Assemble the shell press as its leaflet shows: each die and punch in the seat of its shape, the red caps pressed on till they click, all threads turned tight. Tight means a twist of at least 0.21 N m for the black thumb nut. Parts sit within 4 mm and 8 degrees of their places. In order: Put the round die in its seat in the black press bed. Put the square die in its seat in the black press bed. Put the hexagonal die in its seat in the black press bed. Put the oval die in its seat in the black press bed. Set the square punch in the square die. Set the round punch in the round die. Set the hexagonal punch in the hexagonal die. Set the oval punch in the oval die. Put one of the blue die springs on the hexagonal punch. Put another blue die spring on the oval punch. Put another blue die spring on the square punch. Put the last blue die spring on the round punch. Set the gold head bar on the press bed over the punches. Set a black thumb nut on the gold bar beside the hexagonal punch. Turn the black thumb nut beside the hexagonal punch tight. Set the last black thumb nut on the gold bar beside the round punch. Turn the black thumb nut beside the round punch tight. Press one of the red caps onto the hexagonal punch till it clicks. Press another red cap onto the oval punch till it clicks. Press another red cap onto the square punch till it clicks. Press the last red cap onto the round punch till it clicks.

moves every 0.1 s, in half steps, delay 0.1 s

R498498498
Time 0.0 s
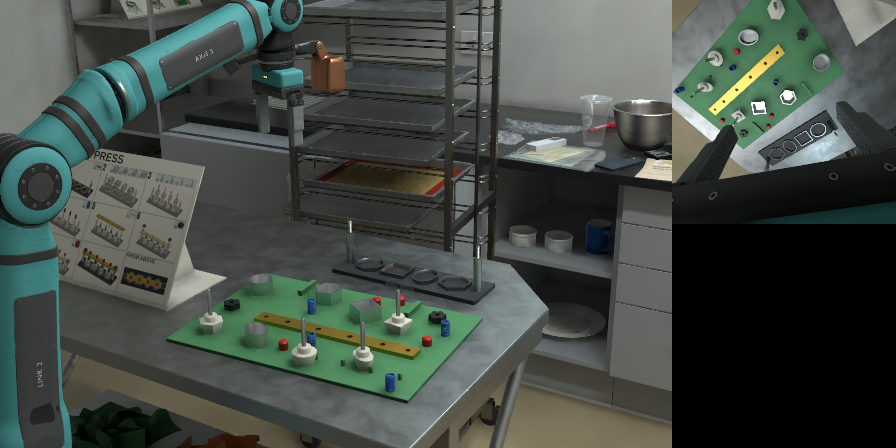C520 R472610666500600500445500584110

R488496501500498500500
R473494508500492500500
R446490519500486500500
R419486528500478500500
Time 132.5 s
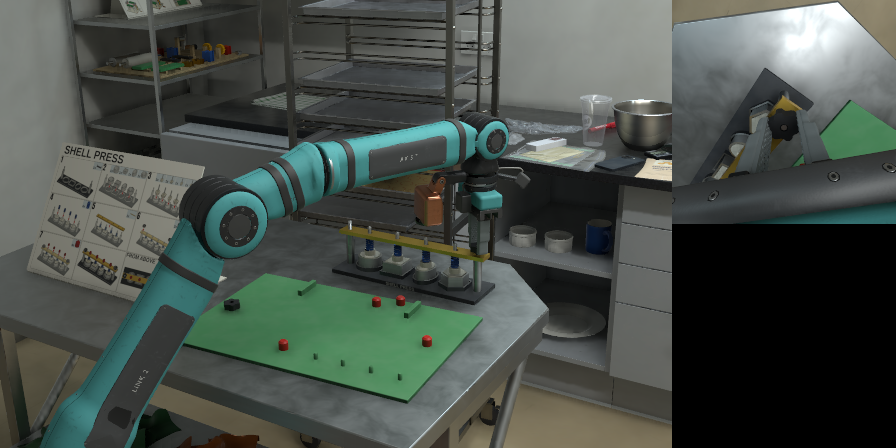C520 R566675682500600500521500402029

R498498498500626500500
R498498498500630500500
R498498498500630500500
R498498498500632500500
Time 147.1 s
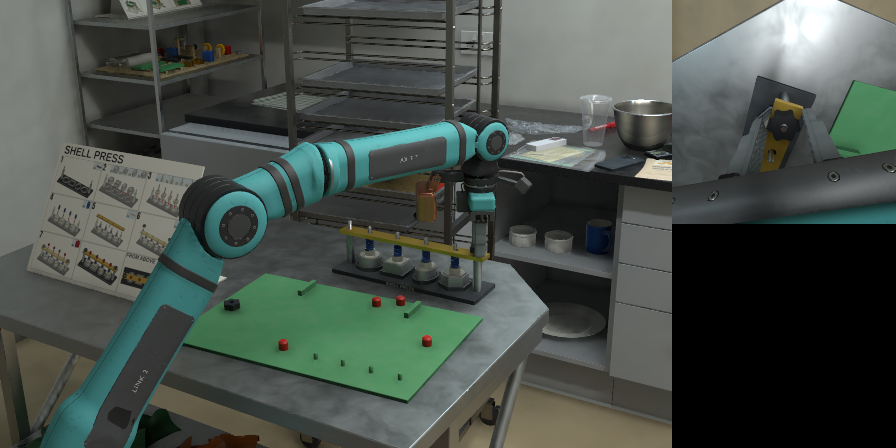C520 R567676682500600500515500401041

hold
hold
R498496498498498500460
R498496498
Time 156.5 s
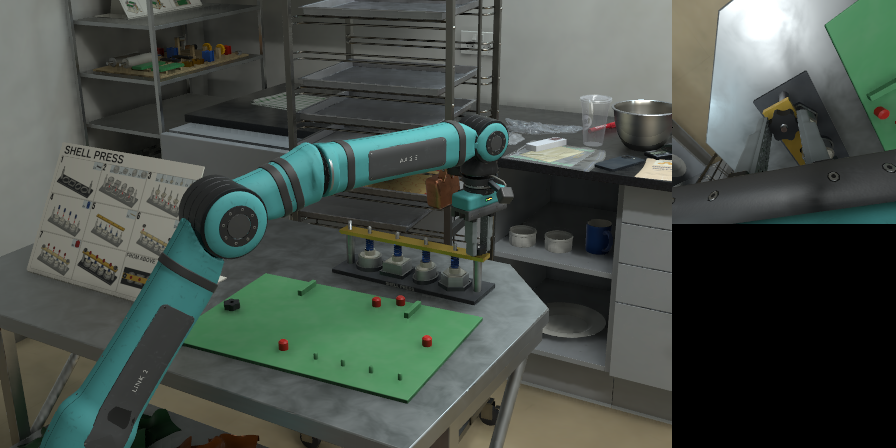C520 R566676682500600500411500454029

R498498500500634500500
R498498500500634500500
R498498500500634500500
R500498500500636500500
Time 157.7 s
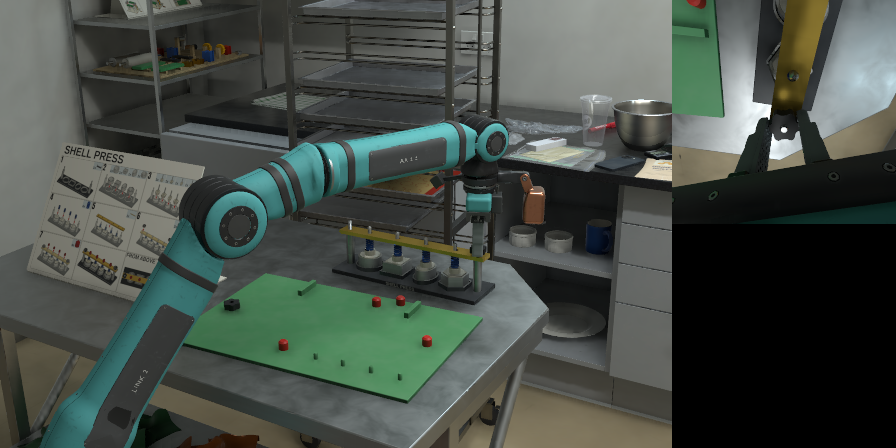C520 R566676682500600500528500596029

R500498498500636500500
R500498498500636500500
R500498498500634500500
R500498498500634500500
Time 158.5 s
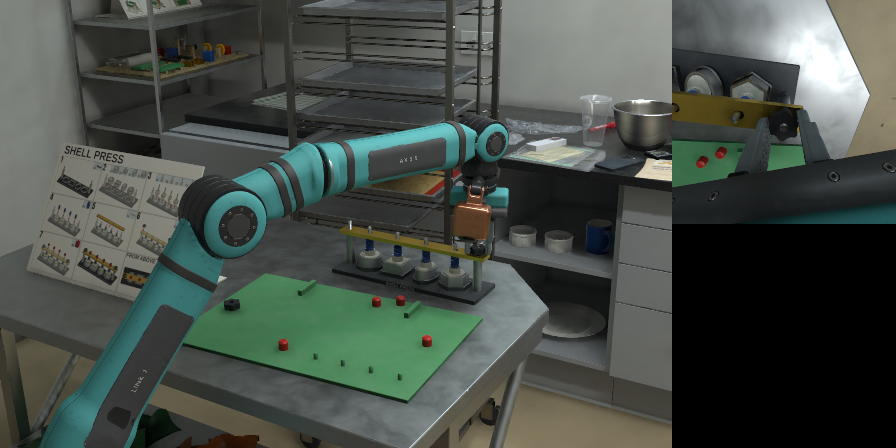C520 R566676682500600500595500468029

R500496498500550500500
R500496498500520500500
hold
hold
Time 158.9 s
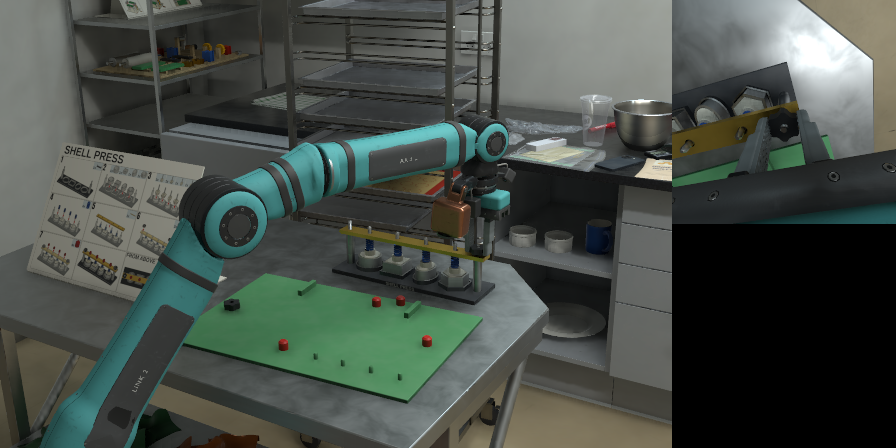C520 R566676682500600500581500441029

R498496498500502500512
hold
hold
hold
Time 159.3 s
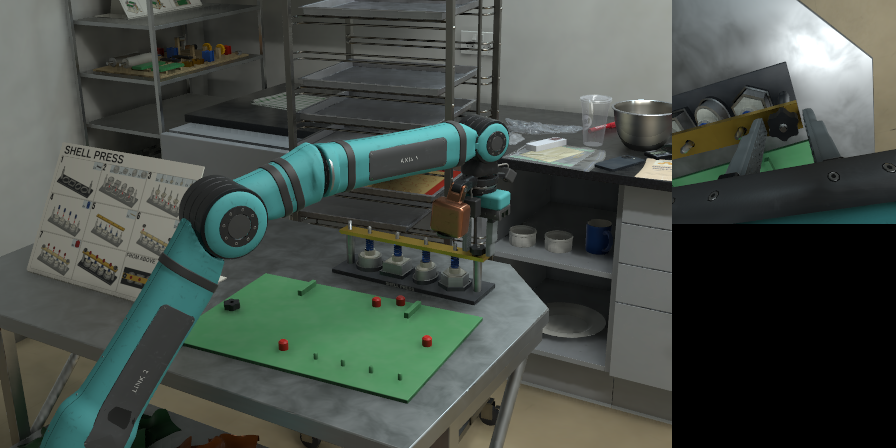C520 R567676682500600500580500440041

R498494500
R496480500
R486464499500498500500
R452460493500490500500
R415464490500482498500
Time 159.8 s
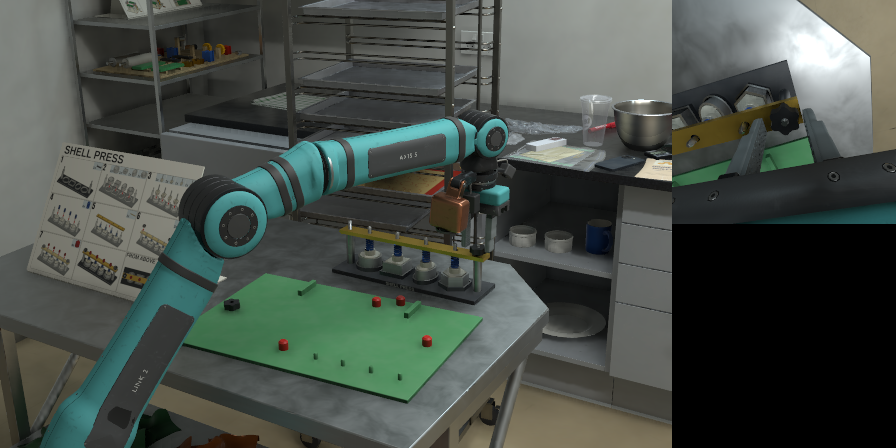C520 R564672682500600500581500442041

R391474488500470498500
R387484487500460500500
R394492490500456500500
R399496488500454502506
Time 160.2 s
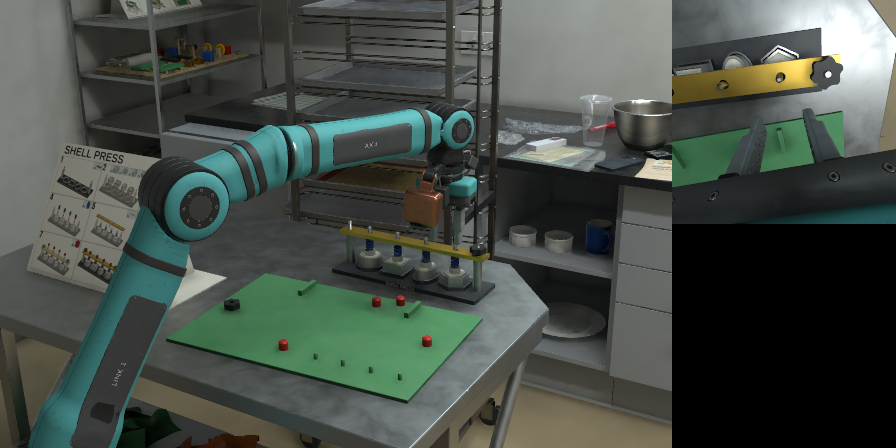C520 R548669680500600500590500457041

R398496490500454500500
R397496488500454500500
R399496488500454500500
R397496488500454500500
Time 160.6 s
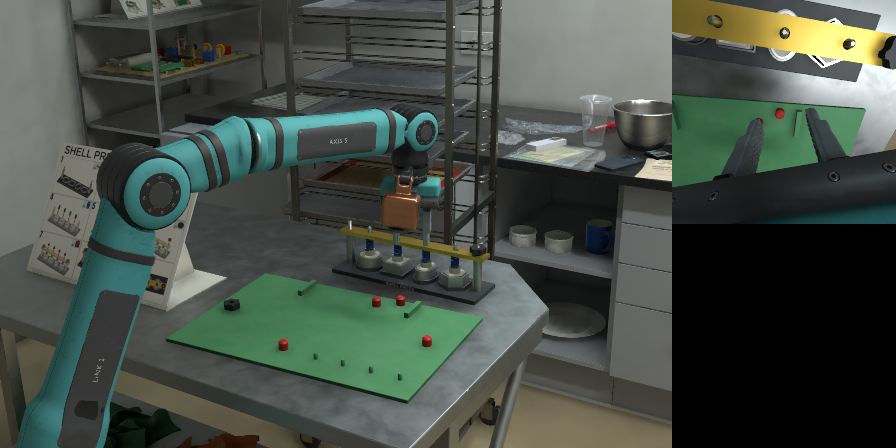C520 R528669678500600500599500487047

R399498488500454500500
R399498488500454500500
R399496488500454502500
R399496488500454502500
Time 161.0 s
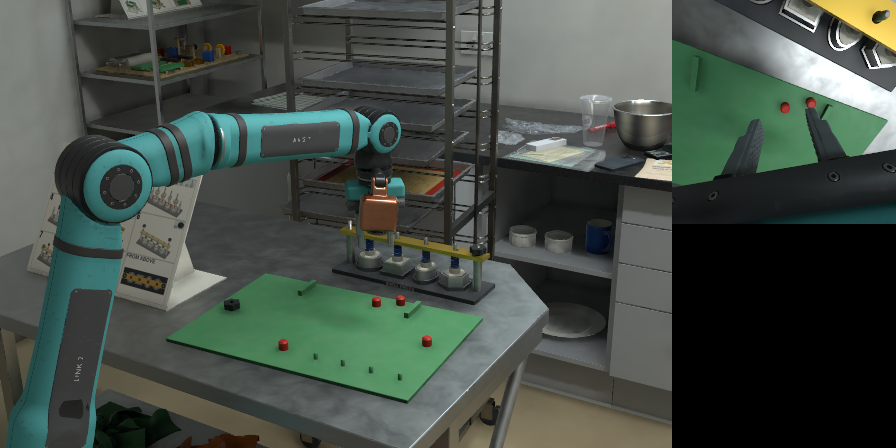C520 R513669677501600500599499511047

R399496488500454500500
R399498488500454500500
R399498488500454500500
R399498488500454500500
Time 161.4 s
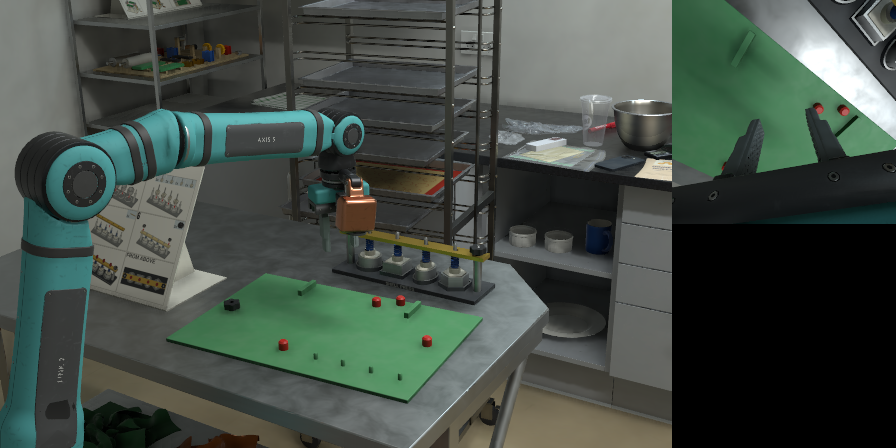C520 R496669675500600500592500538047

R399496488500454500500
R399496488500454500500
R399498488500454502500
R399500486500454502500
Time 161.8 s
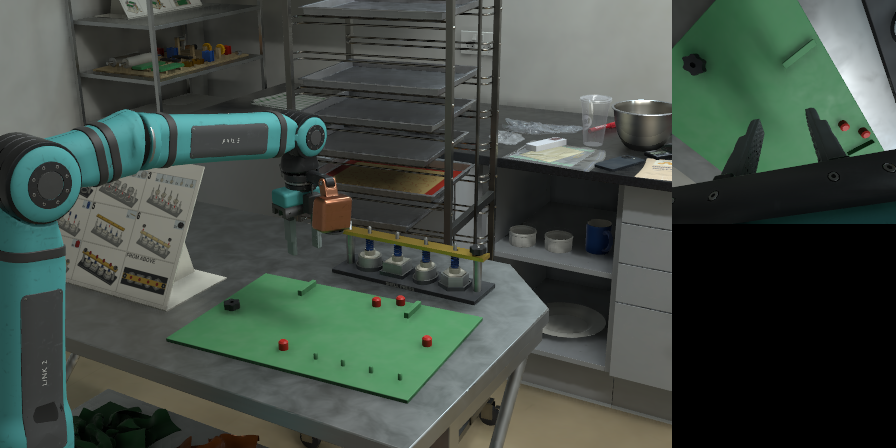C520 R478669673501600500578500562047

R399504486500452500500
R401508487500454500500
R401516489500454500500
R403526489500454502500
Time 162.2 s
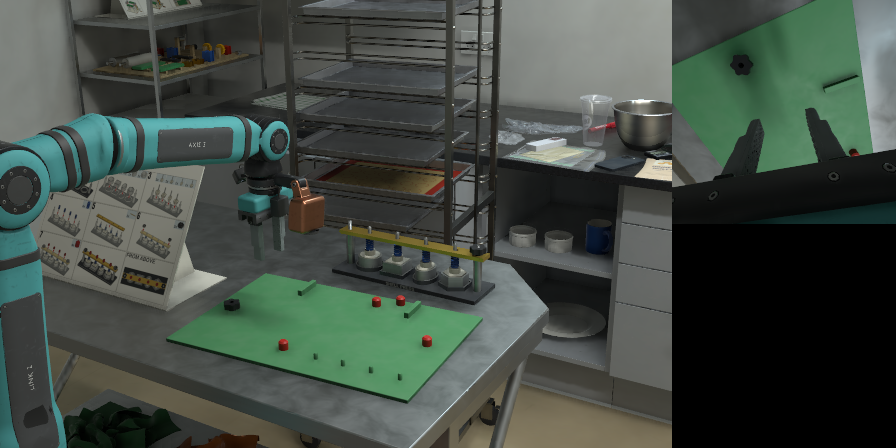C520 R459671671501600500555500584047

R409548489500458502500
R419564490500464500500
R440570492502474500500
R466560495
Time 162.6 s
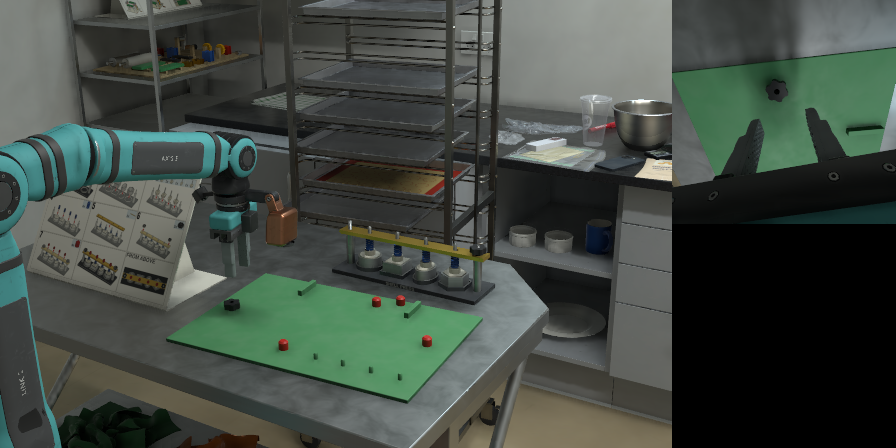C520 R446679670500600500536500593047

R486538497
hold
R498502498500500500500
hold
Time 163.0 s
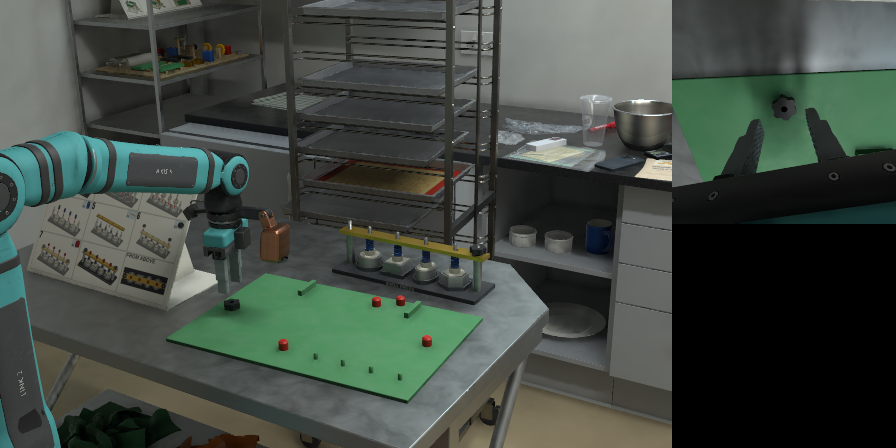C520 R443686670500600500532500595047

hold
R500510498
R500526500
R500540500
R500546500
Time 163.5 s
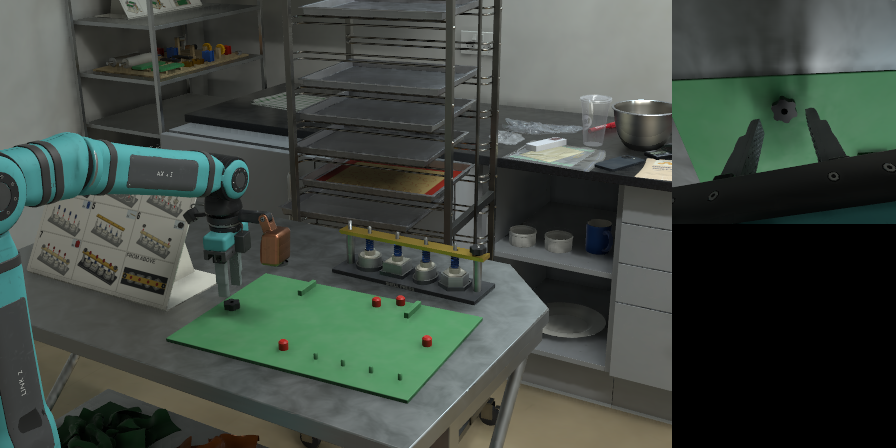C520 R443689670500600500532500595047

R500542498
R500534496
R500518498500500500500
hold
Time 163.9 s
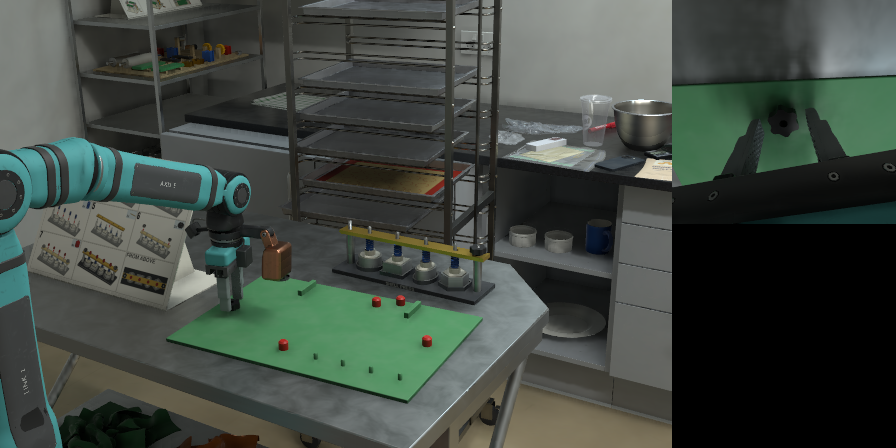C520 R443696670500600500532500595047

R498500498
R498498498500500500460
R498498498500500500460
R498498498500500500460
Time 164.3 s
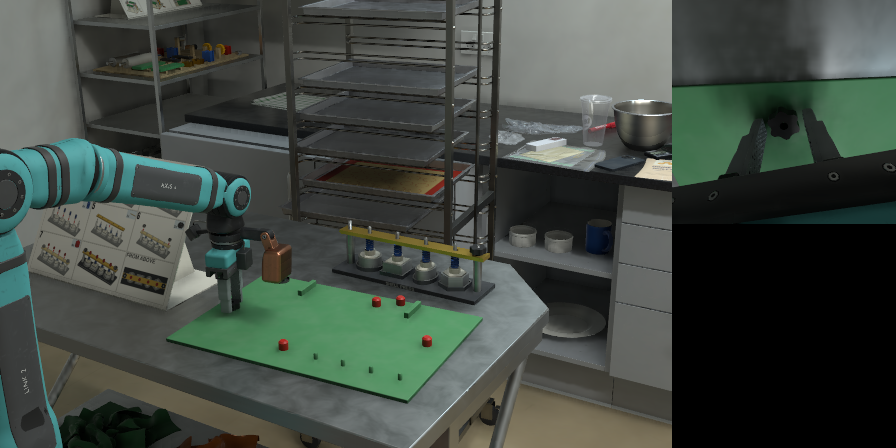C520 R443696670500600500532500595031

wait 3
R500498498
hold
hold
R500498498
hold
hold
R500480498
R502458498500498500500
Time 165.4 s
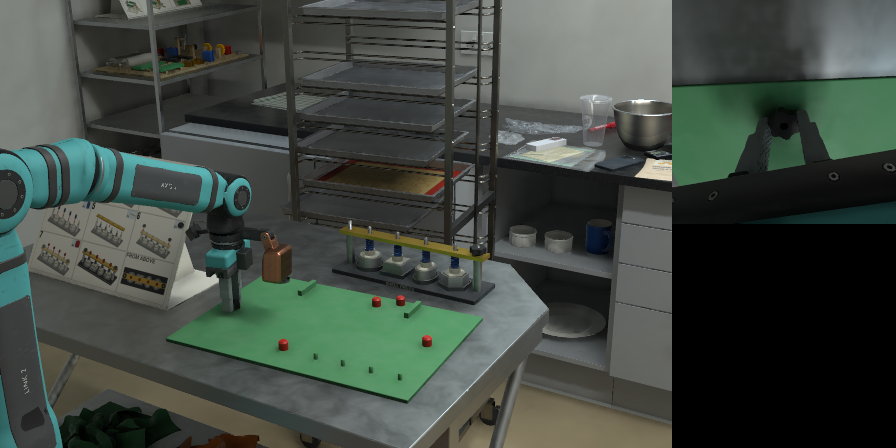C520 R443696670500600500532500595029

R504426500500490500500
R509402507500480500500
R519394516500468500500
R528400525500460500500
